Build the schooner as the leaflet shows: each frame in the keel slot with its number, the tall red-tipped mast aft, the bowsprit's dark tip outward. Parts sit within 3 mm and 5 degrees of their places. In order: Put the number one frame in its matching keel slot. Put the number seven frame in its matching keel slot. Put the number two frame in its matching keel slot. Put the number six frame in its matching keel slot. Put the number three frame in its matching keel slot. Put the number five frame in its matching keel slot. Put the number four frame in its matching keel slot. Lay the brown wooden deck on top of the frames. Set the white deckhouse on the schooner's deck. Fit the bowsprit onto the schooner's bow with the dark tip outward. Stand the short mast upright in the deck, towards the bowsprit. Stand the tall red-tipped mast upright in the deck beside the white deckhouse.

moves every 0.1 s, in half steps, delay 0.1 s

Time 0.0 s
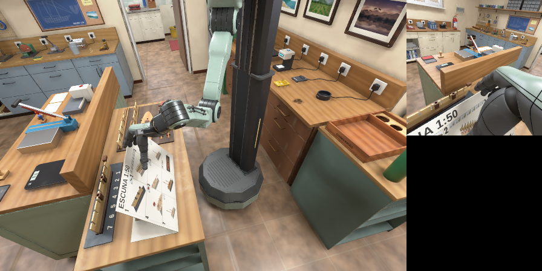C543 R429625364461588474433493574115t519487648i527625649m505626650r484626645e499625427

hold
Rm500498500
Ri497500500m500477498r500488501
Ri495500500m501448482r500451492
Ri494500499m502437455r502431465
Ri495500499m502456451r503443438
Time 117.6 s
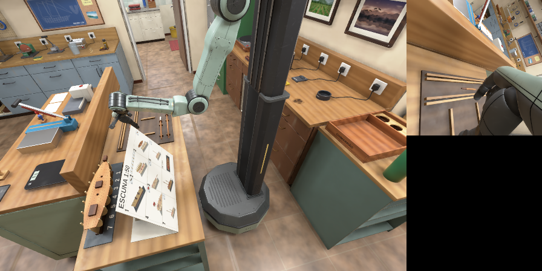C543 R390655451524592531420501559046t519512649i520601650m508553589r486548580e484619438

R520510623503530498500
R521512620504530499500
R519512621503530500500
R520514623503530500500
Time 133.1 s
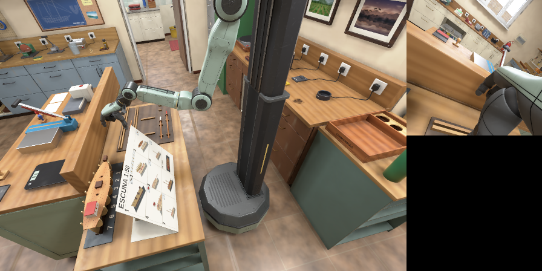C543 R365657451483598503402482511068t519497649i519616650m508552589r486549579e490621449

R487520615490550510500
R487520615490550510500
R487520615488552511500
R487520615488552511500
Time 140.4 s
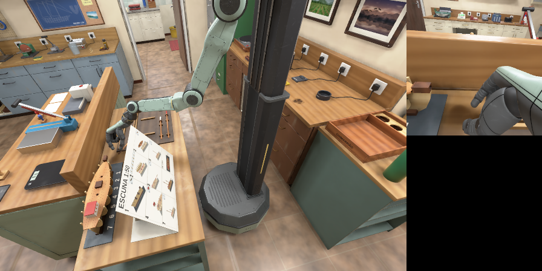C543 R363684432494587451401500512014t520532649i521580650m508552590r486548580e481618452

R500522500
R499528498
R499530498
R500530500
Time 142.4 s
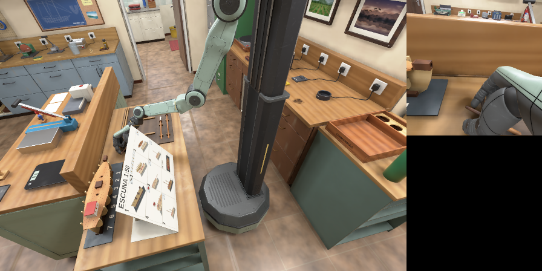C543 R369694433494587451401500512014t520532649i521580650m508552590r486549580e484619453

Rt500507499i500496500r500500499
Rt500506500r500501500
Ri500496500
Rt500503500i500496500r500500501
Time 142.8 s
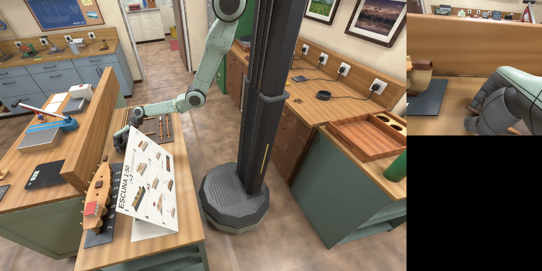C543 R369694433494587450401500512007t520538649i521577650m508552590r487548579e484619453

R500502500t499504500i500496500
Rt500505500i501496500
Rt500504500i501496500
Rt500505500i500496500
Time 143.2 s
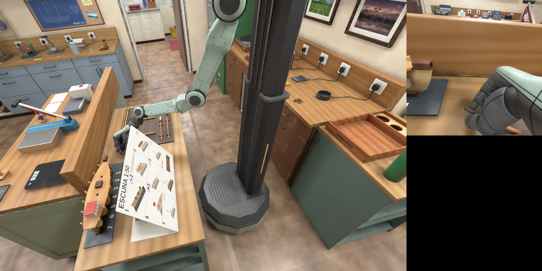C543 R369694433494587451401500512000t519543649i522572650m507552590r487548580e484619453

Rt500505500i500496500
Rt500505500i500496500
Rt500503499i500497499
Rt501506497i501493497m501500497r500501497
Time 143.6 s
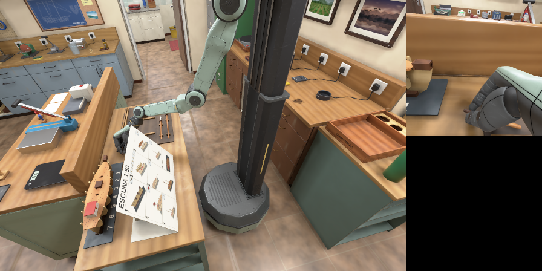C543 R369694433494587451401500512000t519546649i521569651m507552590r487548580e484619453

Rt501511496i502489496m501500496r500500496
Rm500500496
Rm500500496r500500497
R500496500m500500496r500500497
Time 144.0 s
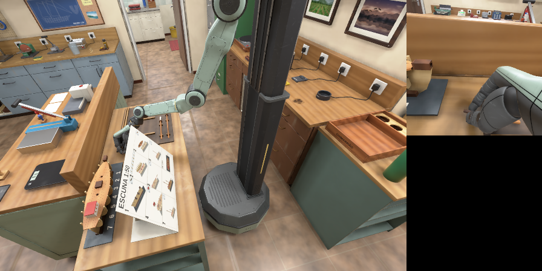C543 R369694433494587450401500512000t519547648i522568650m508552585r487548576e484619453

R500484500t502507498i501493498m500500496r500500497
R500470500t502503499i501496499m500500496r500501497
R500456500m500500497r500501497
R500446500m500501498r500501498
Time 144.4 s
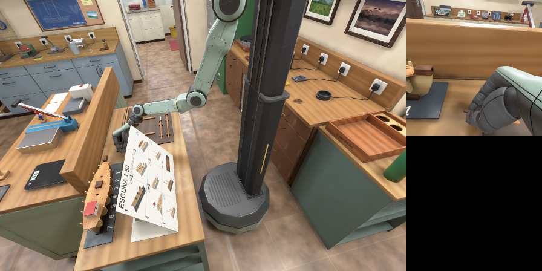C543 R369689433494587450401500512000t519547649i522568650m508552580r487549572e485619452

R500438500t501505498r500501499
R499440498t501507498i500494498
R499454498i500493498m500500499r500501499
R500472500t501508497i501492497m500500498r500501498
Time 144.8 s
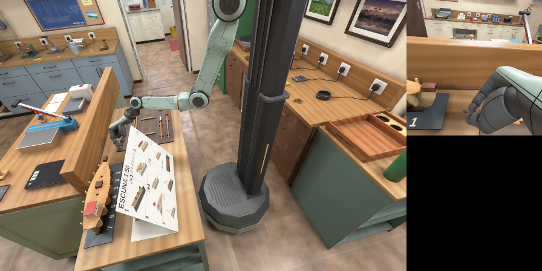C543 R369676433494587450401500512000t519547648i522568650m508553579r487550570e488620452

R500488500t501505498i501495498
Rt501504499i500496499m500501500r499500500
Rm500500501r500500501
R500500500m500500502r500500502
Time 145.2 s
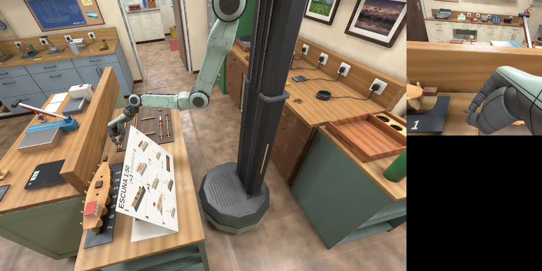C543 R369674433494587450401500512000t519546648i522568650m508554577r486551569e488621452

R500500500501498502500m500499502
R497498500506492501500
R497498500510486500500
R494496499516478501500
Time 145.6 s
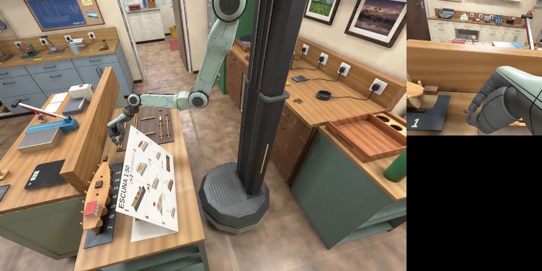C543 R369674433496588452400500508000t519546648i522568650m508553579r486551570e487620452

R493494498521470501500
R489492496527464502500
R491494494530460503500
R491492494532458503500
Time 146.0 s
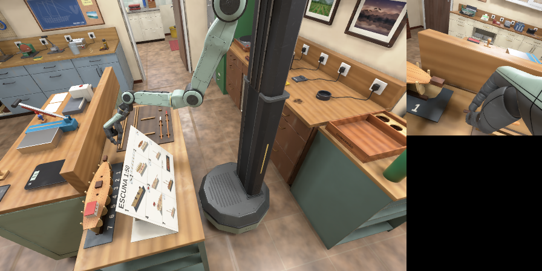C543 R367673433504595469401499484000t519546648i522568650m508553579r486551570e481618452

R492494496531458501500
R492494496530458503500
R492494496530458503500
R494494495531458501500
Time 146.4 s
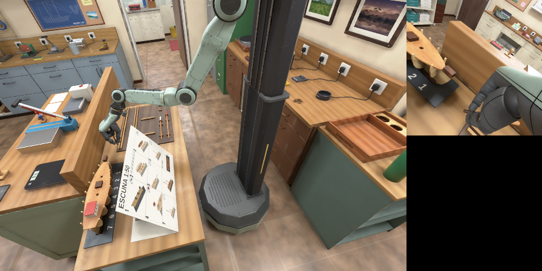C543 R366672433508599494412504453000t519546648i522568650m508553579r486551570e472614451

R494494495531458501500
R494496495530458503500
R494496495528456501500
R495496496528456501500
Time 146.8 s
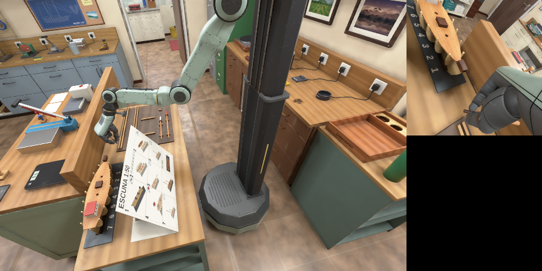C543 R364671433504598519431517430000t519546648i522568650m508553579r486551570e466610448

R495494496528456501500t502505499i501495498r500499500
R498496497527456499500t502504499
R496496498526456498500i501496499
R496498498526454498500
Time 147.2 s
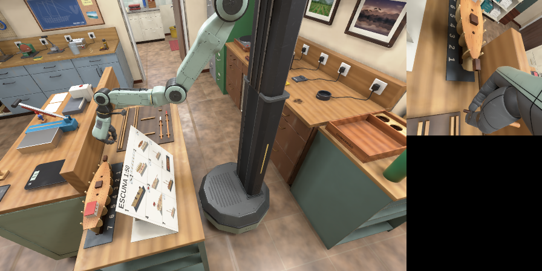C543 R363670434494592539458533416000t520546649i522568650m508553579r486550570e461606445

R494496499526454498500t501505498
R496498498525454496500
R496496498524454495500t501504499
R497496500522454493500i500495498
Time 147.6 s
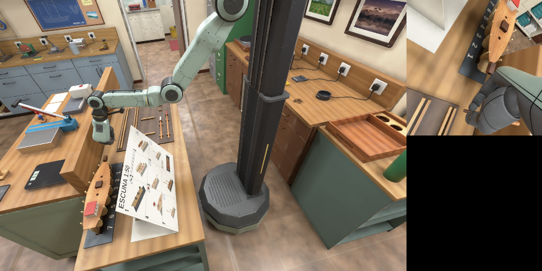C543 R361669434479583552489550414000t520547648i522569650m508553579r486550570e457603441

R497498500522454493500
R497496502522454493500
R497496502522454493500
R496496501521454491500
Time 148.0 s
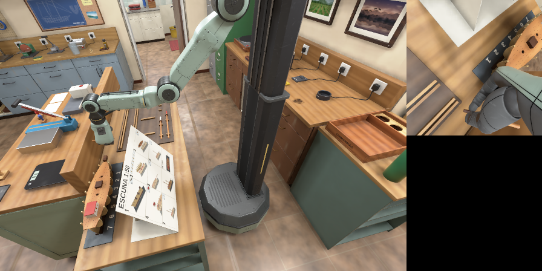C543 R360668434463575555521564426000t520546649i522568650m508553579r486550570e454600438

R496496501522454489500
R495496504522454489500t501505499
R496496505522454489500
R495496504520454490500t501507498i501494498
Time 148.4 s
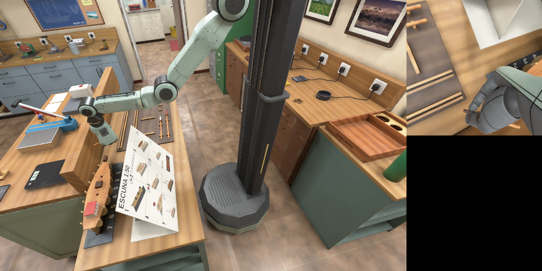C543 R358667435450570551549572450000t520546649i522568650m508553579r486550570e452598434

R495494504521454491500t501505499i501496499m500500499
R497496502523454490500
R497498502520458490500t501505498m500501500
R496500501517464492500t501504498m500500501
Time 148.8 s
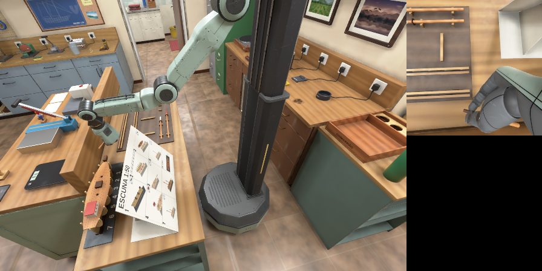C543 R357666435438566542566573483000t520547649i522569650m508553579r486550570e452597432

R497510500512472493500
R499526496509480496500
R501534492506488498500
R503534490
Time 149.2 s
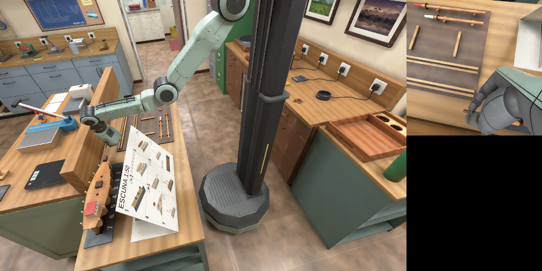C543 R356670434433566535571570503000t520546648i522568650m508553580r486550570e453597430

R501524492
R502512496500500500500
hold
hold
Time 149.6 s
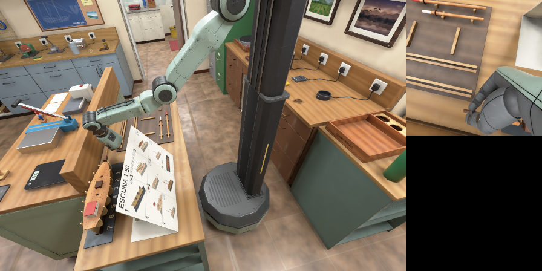C543 R356674433433566535571570504000t520546648i522568650m508553580r486550570e452596429

hold
hold
R499500496499498498500
R498498491
R498498491
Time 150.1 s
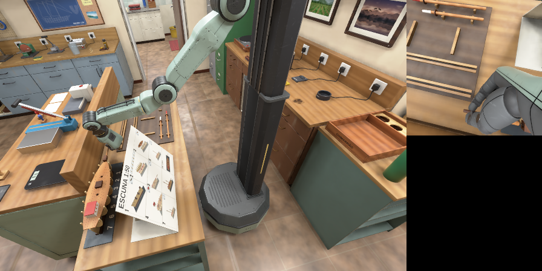C543 R356674433433566534571570504000t520546648i522568650m508553580r486550570e452596429

R501500492
R503500490
R503498490
R501500492
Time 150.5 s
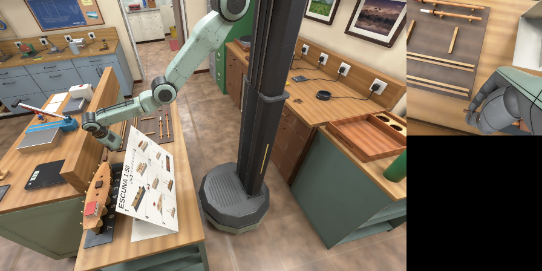C543 R356674430433566534572570504000t520546648i522568650m508553580r486550570e452596428

R501500492
R503500490
R503500490
R503500490
